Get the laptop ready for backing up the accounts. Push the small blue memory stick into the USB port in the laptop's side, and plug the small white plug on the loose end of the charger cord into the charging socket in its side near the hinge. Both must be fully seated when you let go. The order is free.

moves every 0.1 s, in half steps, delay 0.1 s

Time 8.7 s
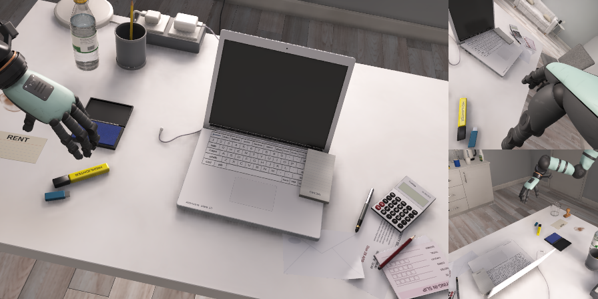C548 R446665409500600500598500483096t515488623i526605624m505606625r484606622l460602603e363632448

hold
Rm500498500
Rm500481499r501490501l500498501
Rm500456485r504458494l505476507
Rm500445462r505437467l511447495
Ri500499500m500459456r503450447l512440467
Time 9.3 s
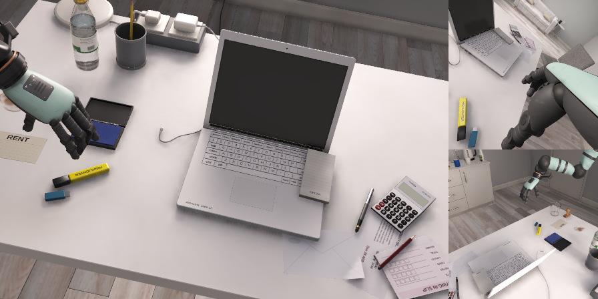C548 R446665409500600500598500483085t515488623i526605624m505572617r487576620l464586609e363632448

Rm500483469r501479458l507463454
Rr500496480l501490466
Ri500501500m500499494r500499493l499502485
Rm500500496r500500495l500501494
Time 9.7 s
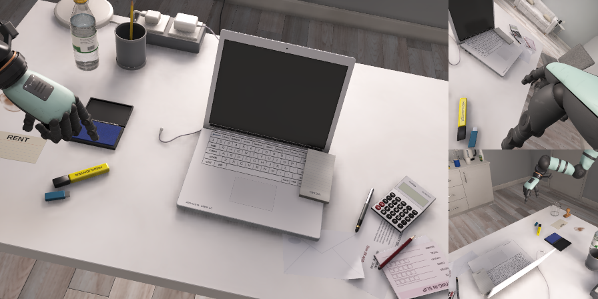C548 R446665409500600500598500483071t515488623i526604625m505544578r489539571l473537564e363632448

Rr500501496 B503499505
B512498517
B523496533
B533495548
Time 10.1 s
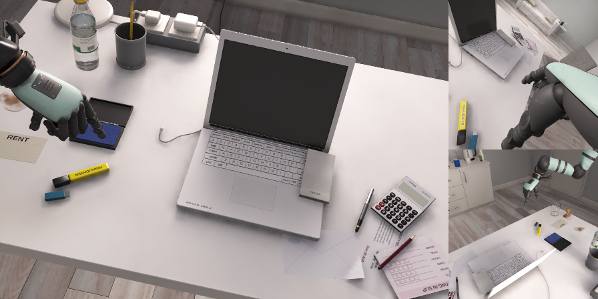C548 R451665411500600500599500486072t515488623i526605625m505544575r489540566l473538560e365632447

B540494559
B545494566
B547494568
B545494565
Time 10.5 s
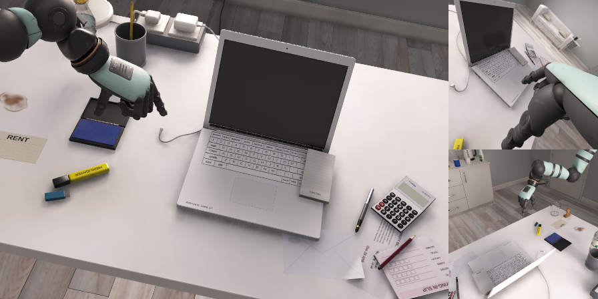C548 R478665428500600500600500504072t515488623i526605625m505544575r489540566l473538560e386632447

B540494558
B532495548
B523497534
B511499517
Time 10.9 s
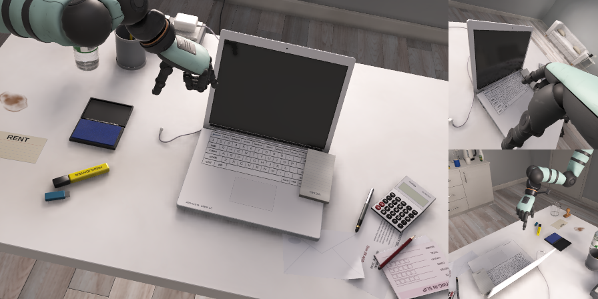C548 R501665446500600500598500521072t515488623i526605625m505544575r489540566l473538560e408632451

hold
hold
hold
hold
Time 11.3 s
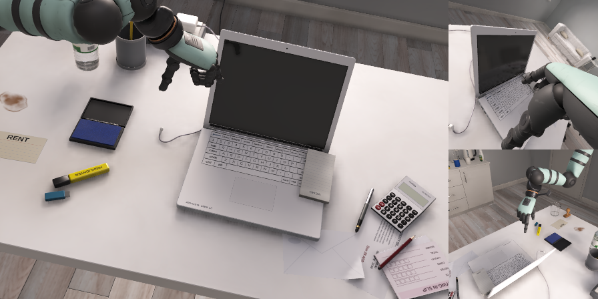C548 R502665449500600500597500522072t515488623i526605625m505544575r489540566l473538560e411632452

hold
R488516492500500497500t500502501i500498501
R473534485500502494500t500505501i499495501
R456556478499504492500t500508501i499491501
R450570476499504489500t500510501i499490500
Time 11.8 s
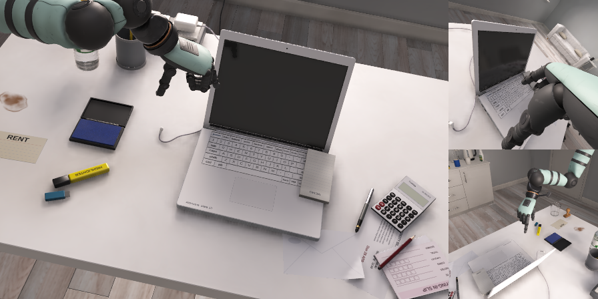C548 R499669447502600500598498522068t515489623i526602625m505544575r489540566l473538560e405634454

R446582493499506483500t500512501i499490500
R452588517497508479500i499491500
R458588543495510475500i499490500
R468584556495512472500t500502498i499490500
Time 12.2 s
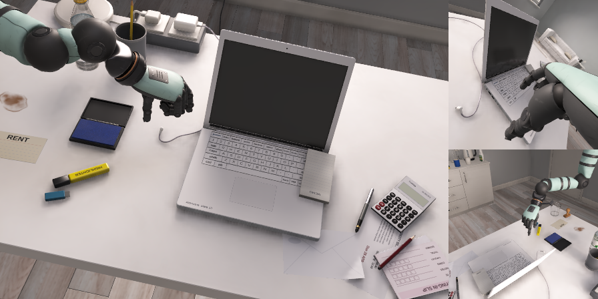C548 R489686446513599500598487518048t515504626i524589626m505544575r489540566l473538560e384639466

R471582562495512472500t500505499i499489500
R475576557495510472500t500508500i499489500
R481558547495508478500t500510500i499489500
R487540534497506485500t500510500i499489500
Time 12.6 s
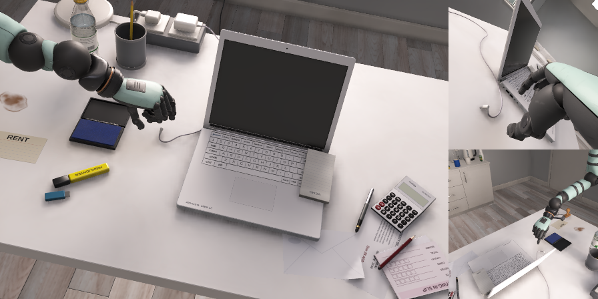C548 R484703458532595495594469511036t515509624i523576626m505544575r489540566l473538560e366638474

R494520516t500509500i500494500
R498508506t500509500i500494500
Rt500509500i500496500
Rt500510500
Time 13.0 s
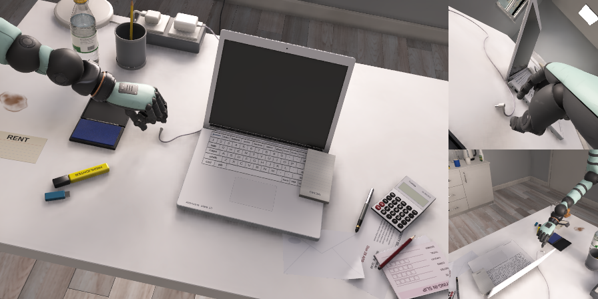C548 R482708462538592493592462509019t515520625i522566626m505544575r489540566l473538560e363637472

Rt500503499i500494499m500500499l500500499
Ri500499500
Rt500502500
Rt500503500i500499500
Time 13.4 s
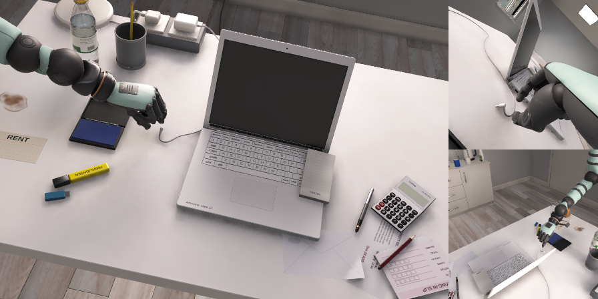C548 R482708462538592493592462509010t515527624i522560625m505544574r489540566l473538559e363637472

Rt500507499i499494498m500500499r500500498l500500499
Rt500501500i500501500m500500501r500499500l500500501
Rt499500500m500500501r500500501l500500501
Rt500499501r500500501
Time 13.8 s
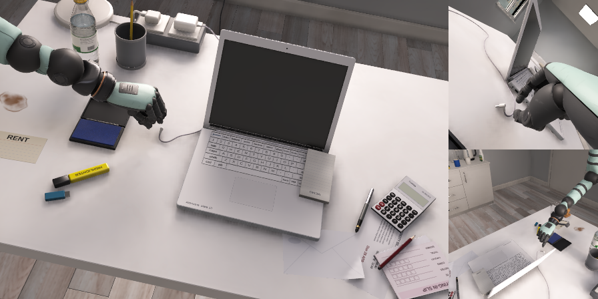C548 R482708462538592493592462509004t515532624i521558625m505544573r489540565l473538559e363637472

hold
hold
R505510504
R509522511
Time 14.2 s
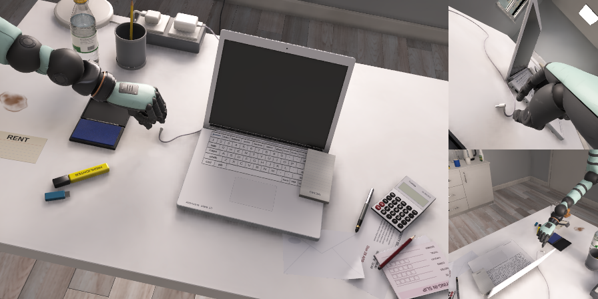C548 R482709463538592493592462509007t515531625i522562626m505544574r489540566l473538560e363637472

R512526513501502498500
R511526512
R509528511
R511524509
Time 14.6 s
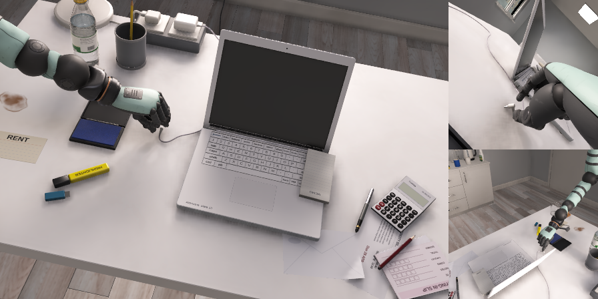C548 R484715465539592493592462508007t515531625i522562626m505544574r489540566l473538560e367638471

R506514505
hold
Rt500499500
hold
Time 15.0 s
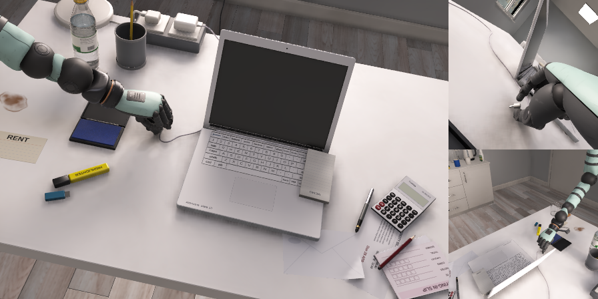C548 R485717466539592493592462508005t515533624i522562626m505544574r489540566l473538560e370638470

Rt500501500i500498500
Rt500503501i499495500
hold
Rt500504500i499494500
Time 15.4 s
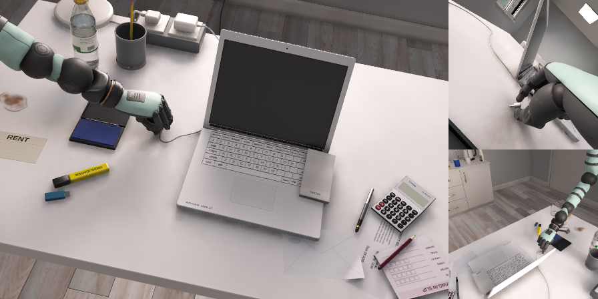C548 R485717466539592493592462508001t515535624i521559626m505544574r489540566l473538560e370638470

Rt500505500i499494500
Rt501504499i500496499l500500499
Rt501507497i499492496m500500498r500500498l500500498
Rt502511495i499488494m500500497r500500497l500500497
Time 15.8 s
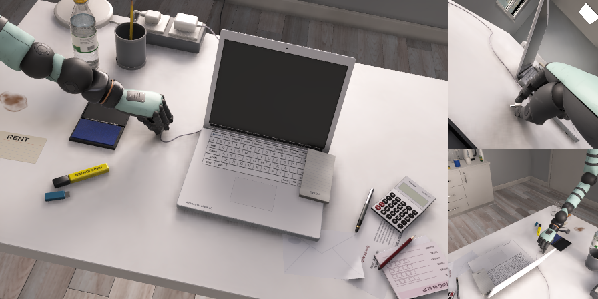C548 R485717466539592493592462508000t515537625i521556626m505544574r489540566l473538559e370638470

Rt501508498i499493497m500500497r500500497
Rt502506499i500497499m500500497r500500497l500500498
Ri500497499m500500497r500500497l500500498
R502500501t503506498i500496498m500500497r500500497l500500498
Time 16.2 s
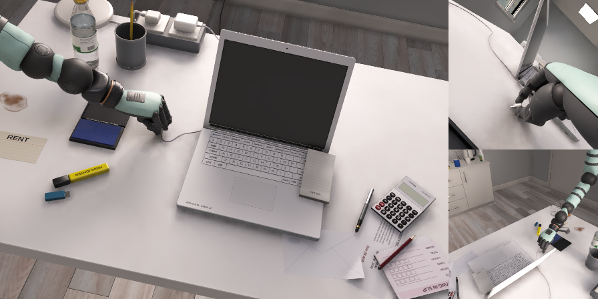C548 R485717466539592493592462508000t514537624i521555625m505544570r489540562l473538556e370638470

Ri499494498m500500497r500500497l500500498
R500496500t502507498i499493498m500500497r500501498l500501498
R501478498502500501500t502506498i500494498m500500497
R501460498504504501500r500502499
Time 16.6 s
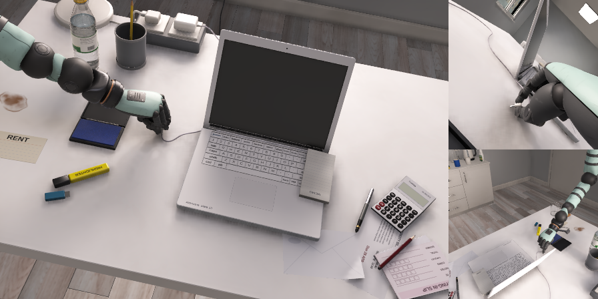C548 R485716466539592493592462508000t514537624i521555625m505544566r488541559l473538554e370638470

R507458495510514503500r500501500
R512468492516522509500i500495499m500500501
R519474487518528510500
R519480487518530510500t502506499
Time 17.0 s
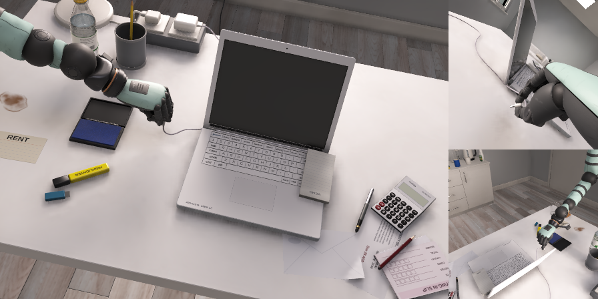C548 R487708465534594497594466493000t514537624i521556626m505544566r488542558l473539553e367638470

R515486489519528511500
R518486489519528511500
R518486489519530508500
R515488492519532508500
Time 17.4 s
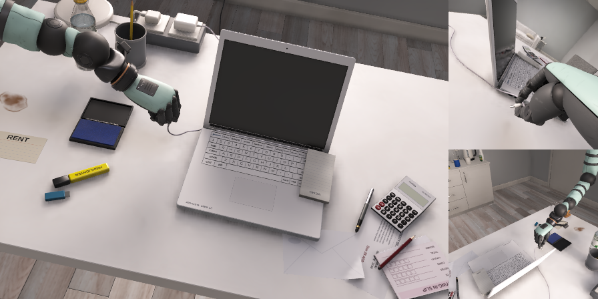C548 R491705462527596505592476468000t514537625i521556626m505544566r488542558l473539553e372638469

R512490492518532507500
R514490493516532506500
R512490495516532506500
R512490495516532506500
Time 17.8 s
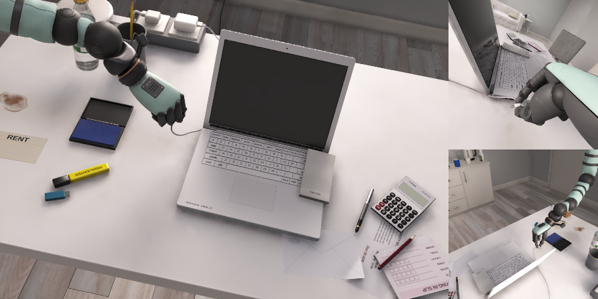C548 R493703461524596512582487444000t514537625i521556626m505544566r488542558l473539553e377639468

R512492495515532505500
R511494496515532505500t502506498i500494497
R510496498515532505500
R510496498514534502500t502507498m500500499
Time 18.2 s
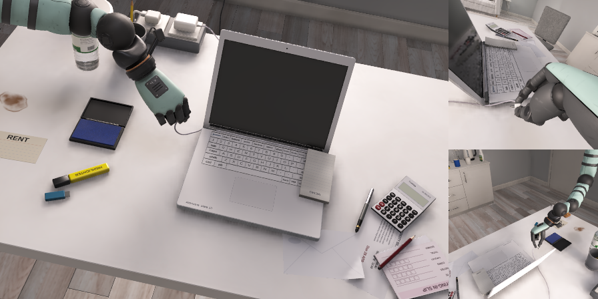C548 R496701461524595518566497425000t514537624i521555625m505544566r488542558l473539553e384639469

R508498499513534500500
R506502500512534502500
R506502502513534500500
R506504502513534500500
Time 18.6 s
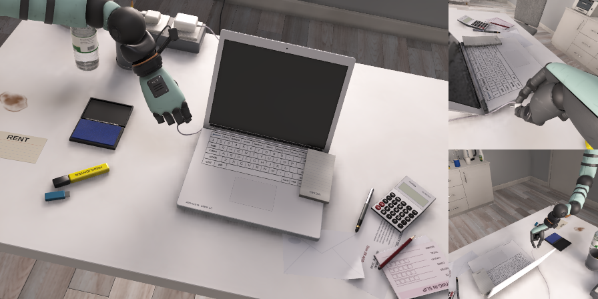C548 R498701460529594521544506410000t514538624i521555625m505544565r488542558l473539553e391638471

R503506503511534499500
R505506504510536498500
R502508507510536501500
R502508507510534501500
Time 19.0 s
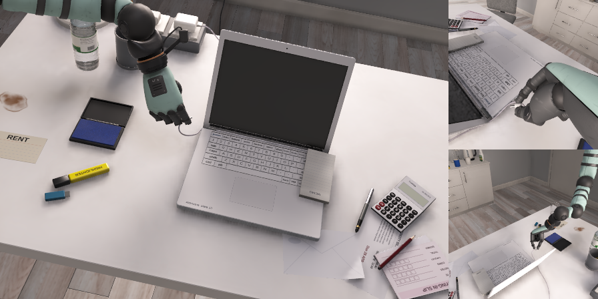C548 R499702461535591520518514403000t514538624i521556625m505544565r488542558l473539553e398637474

R502510507510534498500
R499512507508536497500
R499512510508536497500
R498514512508534497500
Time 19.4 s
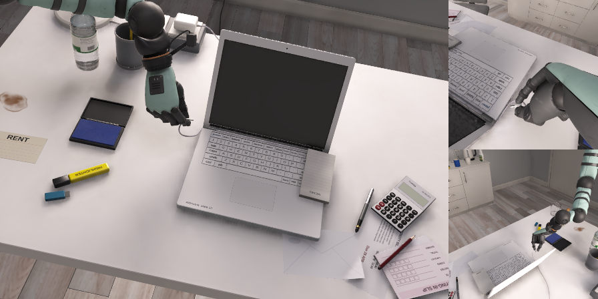C548 R499704463542589516492521403000t514538624i521556625m505544565r488542558l473539553e405635477

R495516512507534495500
R494516513507536495500
R494516516507536495500
R494518513507536495500
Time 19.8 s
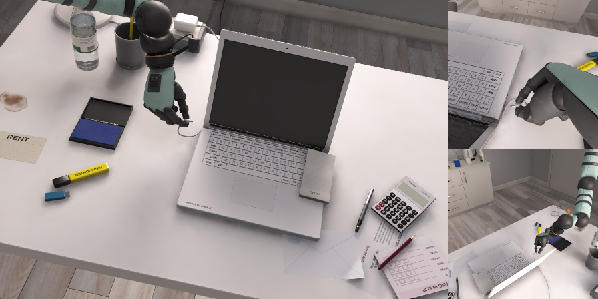C548 R498707465549587509468527409000t514538624i521556625m505544565r488542558l473539553e411632481

R494518513505536497500
R497518513505534497500
R504518511504528495500
R509520505504522495500
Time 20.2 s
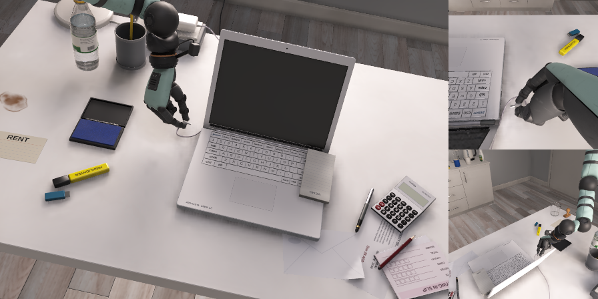C548 R498711468553585499447532422000t514538624i521556625m505544565r488542558l473539553e418629485

R518518500504514498500
R522514495
R515508497500500500500
hold
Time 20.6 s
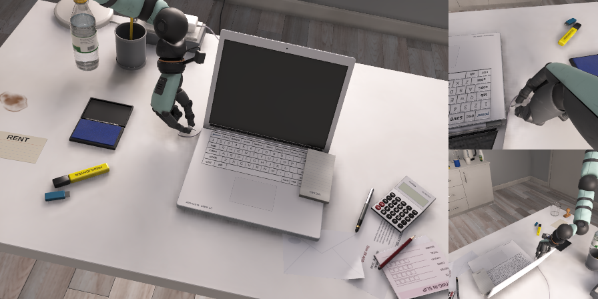C548 R502715468554584495440535428000t514538624i521555625m505544565r488542558l473539553e425625487

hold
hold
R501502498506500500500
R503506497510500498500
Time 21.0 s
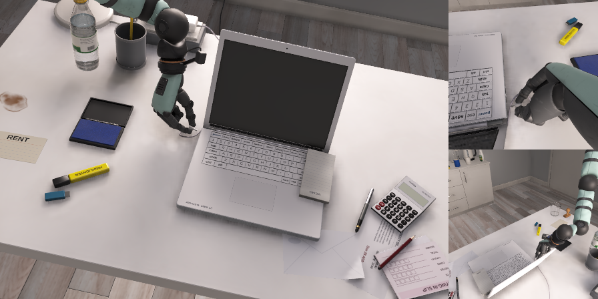C548 R502715468554584496441535427000t514538624i521555625m505544565r488542558l473539553e425625487

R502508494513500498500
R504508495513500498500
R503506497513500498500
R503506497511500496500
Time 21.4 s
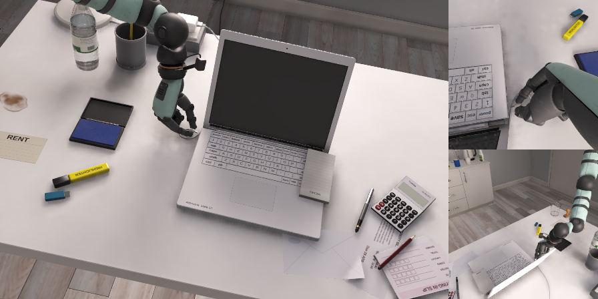C548 R502717467556583503441542431000t514538624i521555625m505544565r488542558l473539553e422628483

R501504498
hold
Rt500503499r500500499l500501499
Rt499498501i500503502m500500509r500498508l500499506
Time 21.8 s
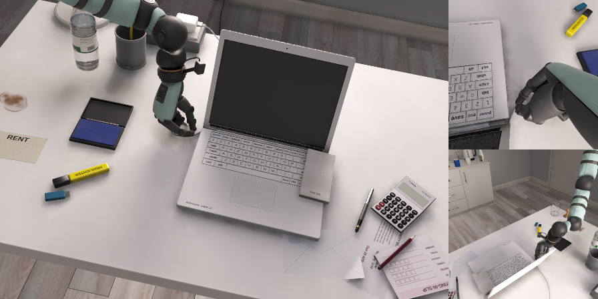C548 R503717467557582506442546433000t515541623i521552624m505544565r488542558l473539553e420629481

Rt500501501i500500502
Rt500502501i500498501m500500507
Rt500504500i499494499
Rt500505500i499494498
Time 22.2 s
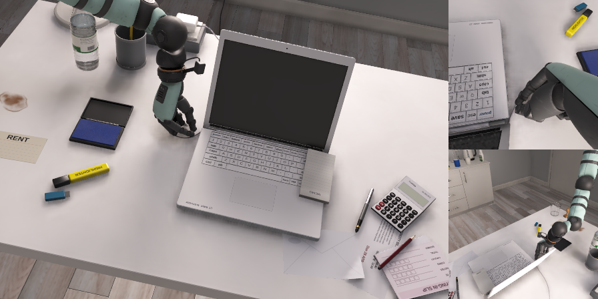C548 R503717467557582506442546433000t515541625i521553626m505544574r489540566l473538559e420629481

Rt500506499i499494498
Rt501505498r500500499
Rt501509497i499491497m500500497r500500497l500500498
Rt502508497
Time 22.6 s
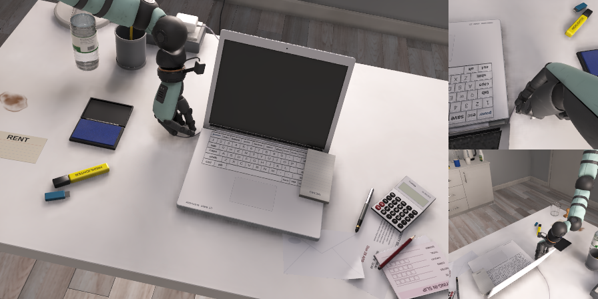C548 R503717467557582506442546433000t514543625i521552626m505543574r489540566l473538559e420629481

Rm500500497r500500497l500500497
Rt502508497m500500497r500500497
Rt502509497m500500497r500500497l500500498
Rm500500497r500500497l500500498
